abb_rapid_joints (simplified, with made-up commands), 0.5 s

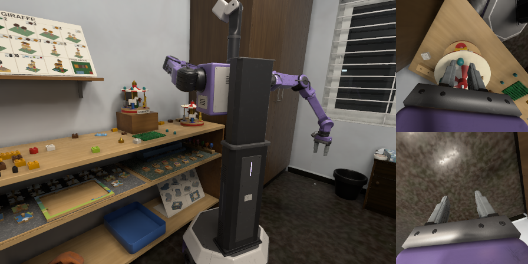R joints 143 84 -74 67 50 -41 -25, -15 -729 651, 0 0 -100, 100 7 0, 60. L joints 108 4 74 69 -37 -100 147, 529 -48 970, 0 0 -100, -81 59 0, 30. Torso joints 706. Base. Camera -897 618 1120, 88 -40 -24, -41 -91 3
T_ROB_R: MoveAbsJ [143.4,83.5,-74.5,66.6,49.6,-41.0,-25.1], v10, fine, tool0;
T_ROB_R: g_MoveTo 60.0;
T_ROB_L: MoveAbsJ [108.4,3.5,74.3,69.5,-36.7,-100.5,147.0], v10, fine, tool0;
T_ROB_L: g_MoveTo 29.8;
Set_torso [705.8];
Set_base [0.0,0.0,0.0];

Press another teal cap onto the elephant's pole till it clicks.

T_ROB_R: MoveAbsJ [143.3,83.7,-74.3,66.3,49.3,-41.0,-24.9], v10, fine, tool0;
T_ROB_L: MoveAbsJ [111.4,32.2,74.2,102.5,-42.8,-99.2,140.6], v300, fine, tool0;
T_ROB_L: g_MoveTo 33.8;
